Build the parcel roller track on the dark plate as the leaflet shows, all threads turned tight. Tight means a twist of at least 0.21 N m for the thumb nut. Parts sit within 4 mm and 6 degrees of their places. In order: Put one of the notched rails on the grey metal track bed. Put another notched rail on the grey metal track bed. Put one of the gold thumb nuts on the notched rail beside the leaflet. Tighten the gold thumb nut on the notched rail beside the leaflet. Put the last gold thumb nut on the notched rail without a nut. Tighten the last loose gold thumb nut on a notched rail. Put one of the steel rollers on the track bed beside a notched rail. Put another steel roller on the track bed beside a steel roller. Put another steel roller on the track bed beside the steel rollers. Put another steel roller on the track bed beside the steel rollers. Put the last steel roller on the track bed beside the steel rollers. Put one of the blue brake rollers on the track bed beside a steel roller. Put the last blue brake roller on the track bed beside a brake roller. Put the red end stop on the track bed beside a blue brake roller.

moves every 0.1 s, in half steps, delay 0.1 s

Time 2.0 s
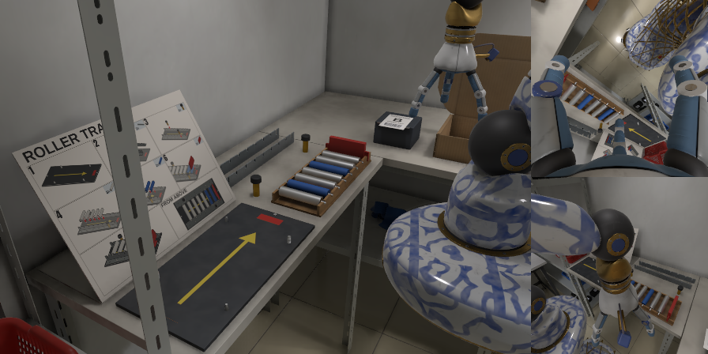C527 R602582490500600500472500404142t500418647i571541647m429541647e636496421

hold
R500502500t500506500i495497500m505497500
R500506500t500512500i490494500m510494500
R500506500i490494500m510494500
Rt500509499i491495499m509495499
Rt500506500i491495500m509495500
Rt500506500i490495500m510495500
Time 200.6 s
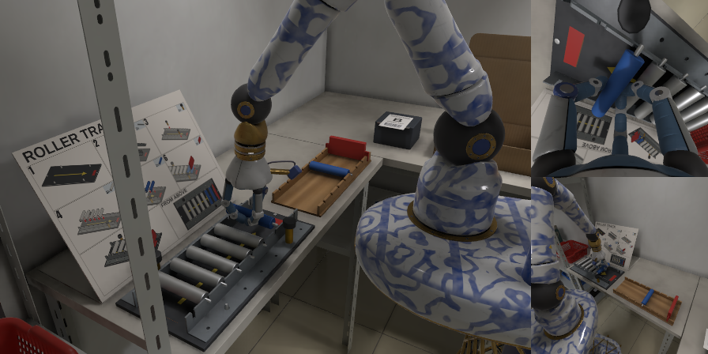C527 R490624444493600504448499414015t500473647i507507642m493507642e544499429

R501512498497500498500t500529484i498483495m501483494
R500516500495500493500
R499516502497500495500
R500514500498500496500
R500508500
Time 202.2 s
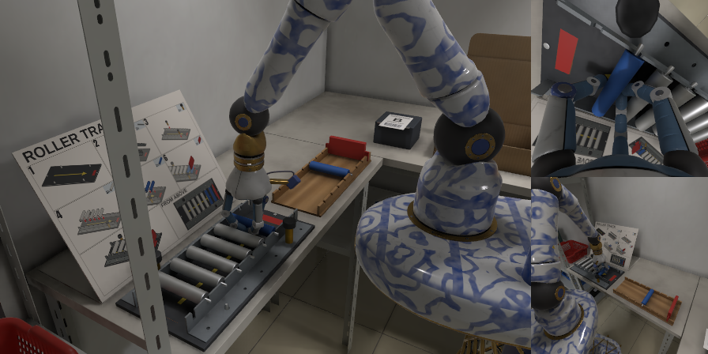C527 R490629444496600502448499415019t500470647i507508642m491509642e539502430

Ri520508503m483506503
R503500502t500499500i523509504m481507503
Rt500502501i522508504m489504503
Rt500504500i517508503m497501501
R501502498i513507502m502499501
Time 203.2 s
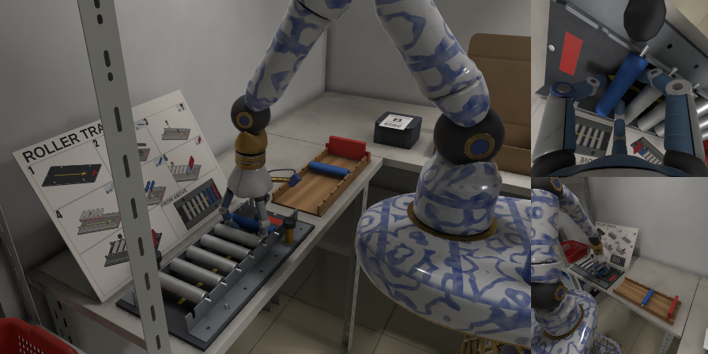C527 R491629445496600502448499414049t500470647i535515647m474515647e540501431

R503450502i495504501
R507432511i493500500
R521440532i493496499
R536462554500500497500
R550480572i497496499
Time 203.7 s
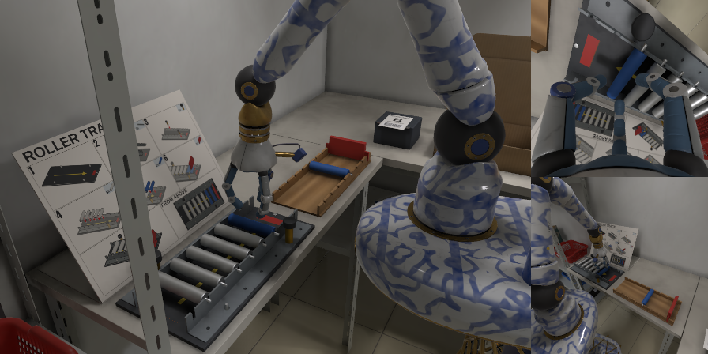C527 R494615449496600502448499415045t500470647i528518648m475515647e550496431

R559494584
R562498589500500497500
R564500591
R562500589
R562500589
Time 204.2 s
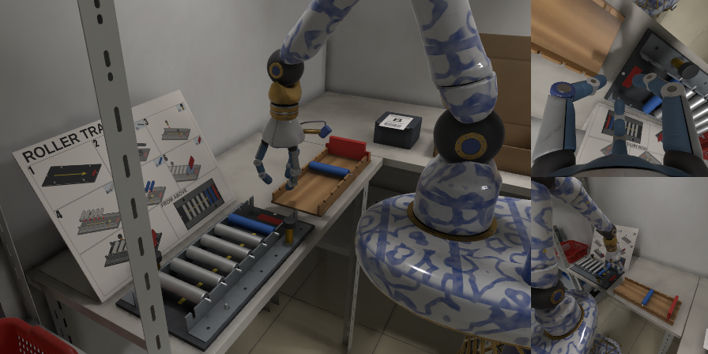C527 R511614472497600501448499414043t500470647i526515647m475515647e558493439

R564500591500500497500e505504527
R564500591
R562500589
R562500589501500498500
R562500589502500497500
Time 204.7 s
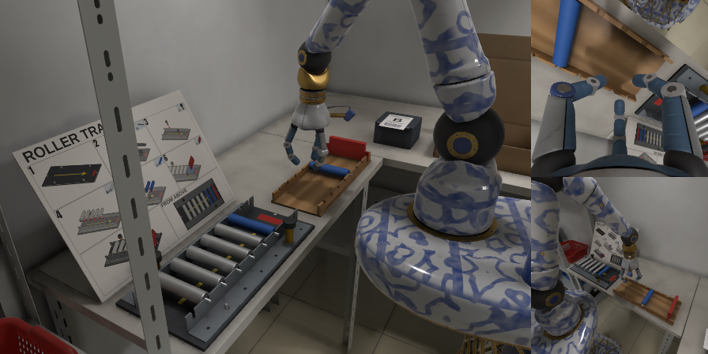C527 R528614496498600500448499414043t500470647i526515647m475515647e560494448

R560502585501500496500
R550516569
R535532550
R520534526
R507528511
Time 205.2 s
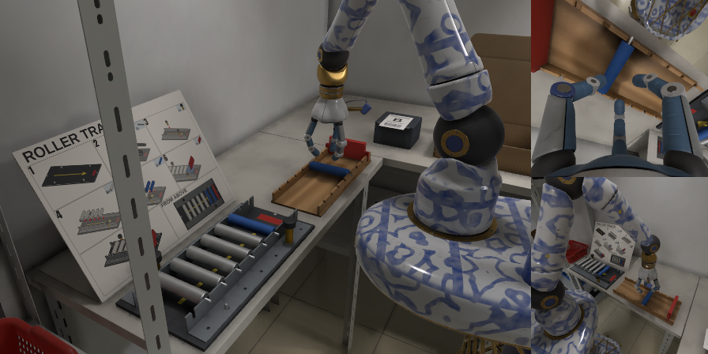C527 R541618515500600500448500414043t500470647i526515647m475515647e559498460

R500516500
R500506500
hold
hold
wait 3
R500512500
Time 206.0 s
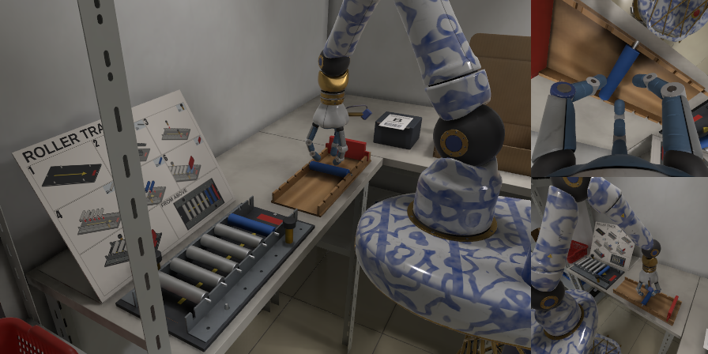C527 R541621515500600500448500414043t500470647i526515647m475515647e558500462

R500526500
R500534500499498502500
R500534500
R500530500
R500526500
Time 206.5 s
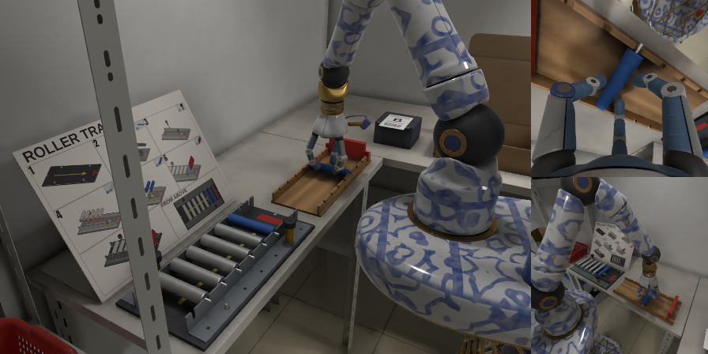C527 R541629515500600499449499414043t500470647i526515647m475515647e556503467

R500514500
hold
hold
Rt500503500i497498500m503498500
Rt500505500i495497500m505497500
Rt500505500i495497500
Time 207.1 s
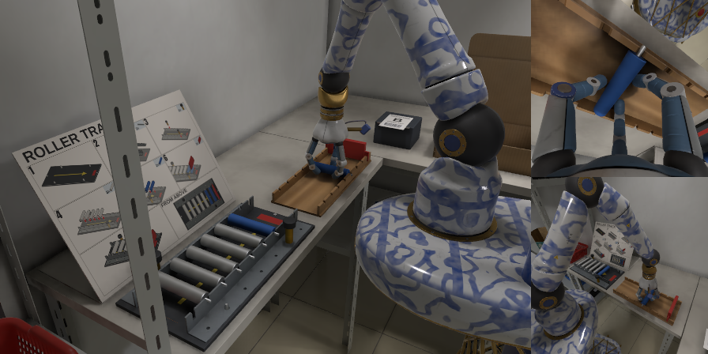C527 R541631515500600500449500414041t500472647i525514647m476514647e556505469

Rt500505500i495497500m505497500
Rt500500499i494497500m505497500
Rt500500499i494497499m500500499
Ri494496499m499500499
Ri494496499
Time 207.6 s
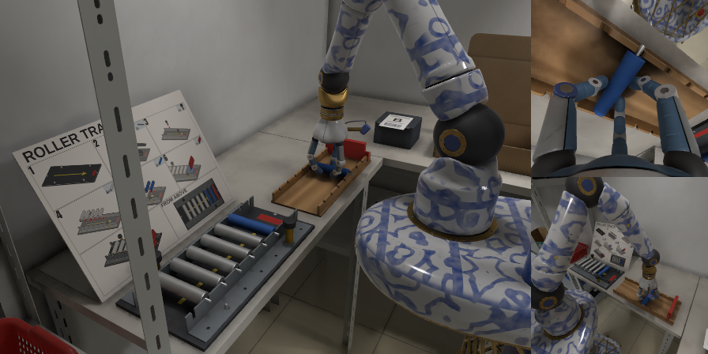C527 R541631515500600500449500414032t500473647i518511647m480512647e556505469

Rt500501500
Ri494496499
Ri494495499
Rt500501500i494495499
Ri494495499
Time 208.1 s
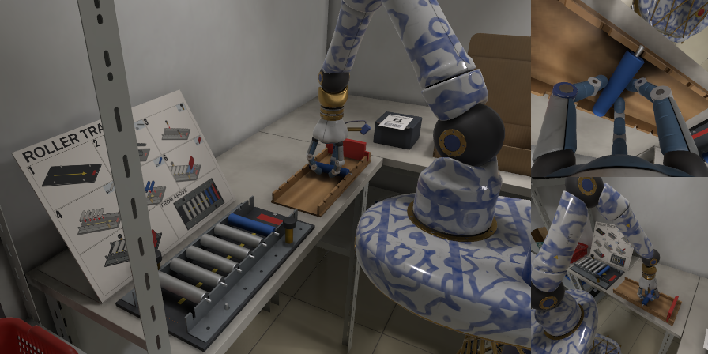C527 R541631515500600500449499414030t500472647i514510648m479512646e556505469

Ri493494498
Ri493494498
Ri493493498
Ri494493498
Rt500507498i492492495m505497498
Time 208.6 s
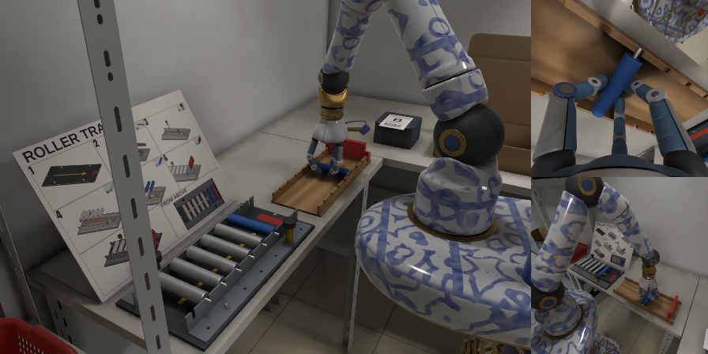C527 R541631515500600500449499414028t500472647i509509649m479512646e555504469

Rt500516494i482486486m516490492
Rt500524489i473481476m526485485
Rt500525488i473479475m524486485
Rt500526487i479479480m516487489
Ri480480481m513488490
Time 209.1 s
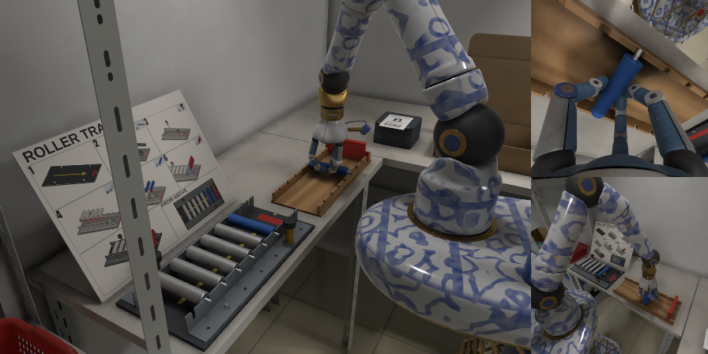C527 R541631515500600500449499414015t500474646i502508644m491508642e556505469

Ri481479482m513487491
Rt500525488
R499498502
R499488502i481478481m513486490
R499474502
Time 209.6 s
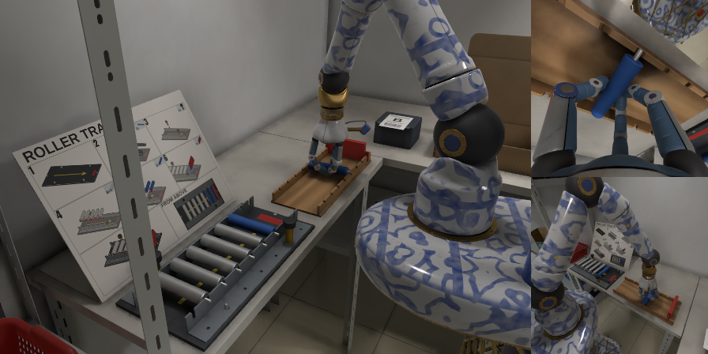C527 R541631515500600499449499414015t500474646i502508645m490508642e556505469

R499456502i482477481m512485490
R498440499e512474461
R491436488i484477483
R480440474
R464460452t500526487i486477483
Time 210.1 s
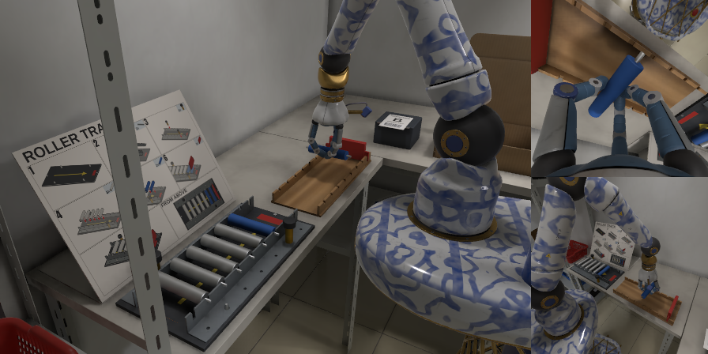C527 R540618514499600500449500414015t500473647i500507644m489507642e559499461

R449480432
R440494420
R439498416500502500500t500527487m512488491
R437500415i487477484
R439500416
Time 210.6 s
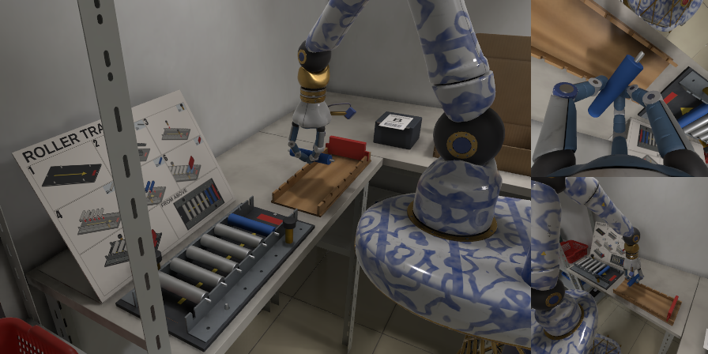C527 R526614494500600501448500414015t500473647i500506645m489506642e559494448

R439500416
R439500416i488476484m511488491
R439500416
R439500416
R440500418t500528486i489476484m511488492
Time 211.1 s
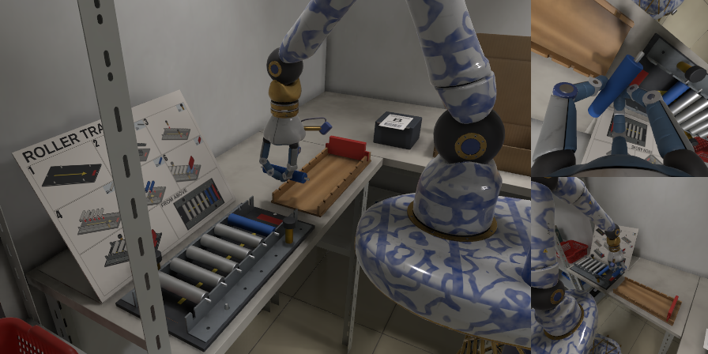C527 R509614471500600501448501414015t500473647i500506645m489506642e556494440

R442502422
R453516437i490475485m510488492
R469532455
R483532476
R495526491500500500500
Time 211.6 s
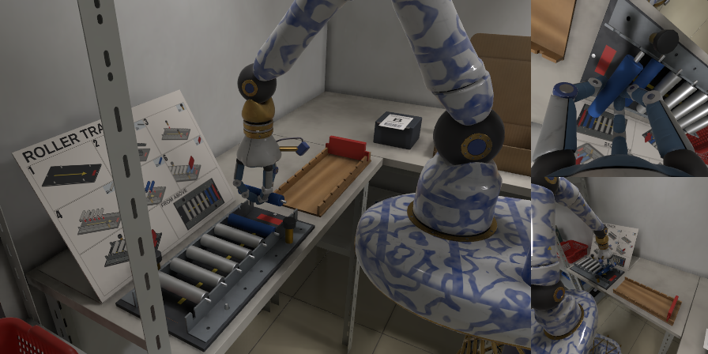C527 R496619455500600500448500414015t500473647i500506645m489506642e548497434

R500514500
Ri491475486m509488493
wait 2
R500500500
hold
Rt500528485m508487493
hold
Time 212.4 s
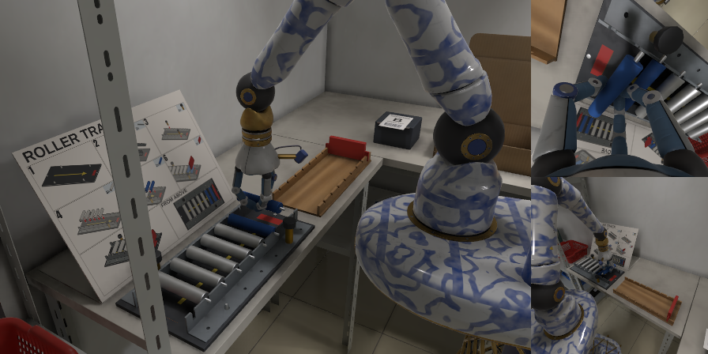C527 R496621454500600501448501414015t500473647i501506645m489506642e546498435

hold
R502502497502496504500
R505506494505492509500
R507508491509490512500t500529485i492476487m508487493
R507510491507490511500
R506512492505494507500
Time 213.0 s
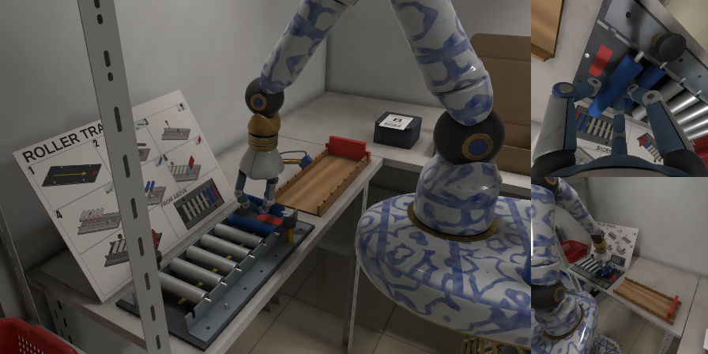C527 R497623453494600505453501412015t500473646i500506645m489506642e547497433

R505510497
R503512500497500498500m507486493
R500516500495500493500
R499518502497500495500
R500516500498500496500e481510498
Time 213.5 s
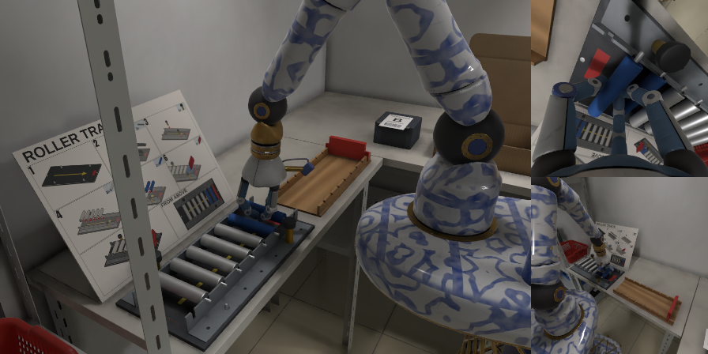C527 R498627452494600504455501411015t500472646i500506645m488506642e545498434

hold
R499502502i493477488m506486494
hold
hold
R500502500t500523490i492484491m507493496
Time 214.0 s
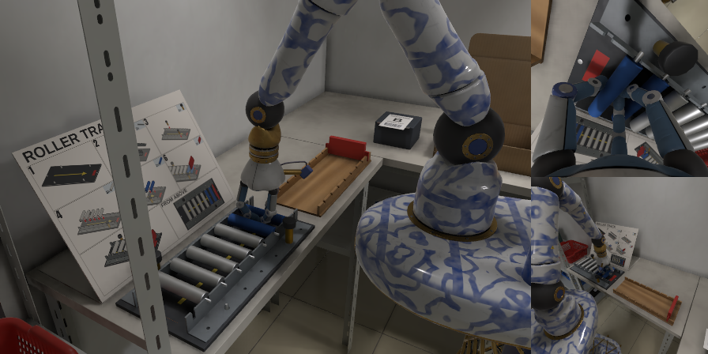C527 R497629452496600503455501411015t500472646i500506645m488506643e543500434

Rt500508498i498495498m502496499
Rt500499500i501500500m499500500
R501500498t500499500i501500500m499500500
R502500501t500499499i502500499m498500499
Rt500499499i502500499m497501500
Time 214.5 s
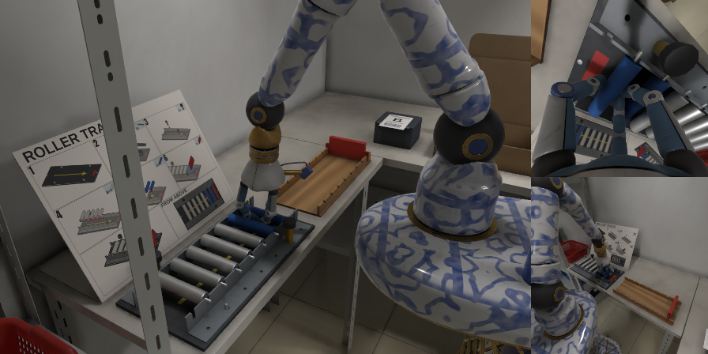C527 R497629452495600503455501411019t500470647i502507645m488506643e543500434

R502500504t500495500i508502500m493503501
R503500505t500492500i517505501m487507503
Rt500495500i525509501m485508504
R502500504t500499500i526509500m485508504
Rt500504500i523506499m488508503
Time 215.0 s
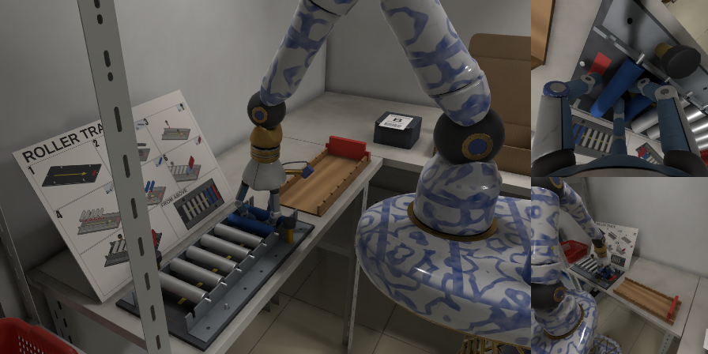C527 R498629453495600503455501411041t500463646i519514646m477512645e543500434

Rt500505500i506501500m491507502
Rt500505500i503499501
Rt500504500i501498502m496505501
Ri501498502m498505501
Ri501498502m499505501
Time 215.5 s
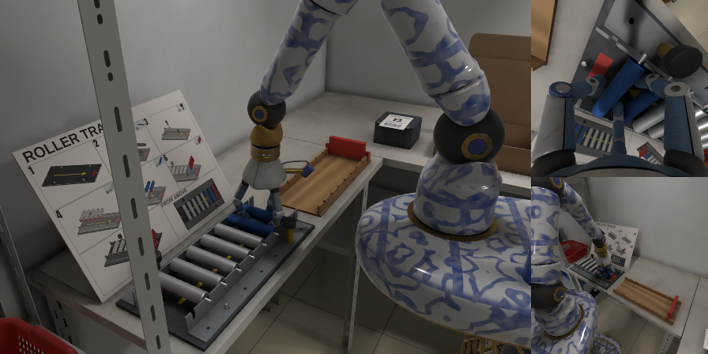C527 R498629454495600503454501411048t500470646i527516646m469515647e543500435

Rt500501500i502500501
R498492499t500503500i497497500m505500500
R498478499i496498500m506499500
R503454502m506498499
R507434511t500501500i498499499m503499499
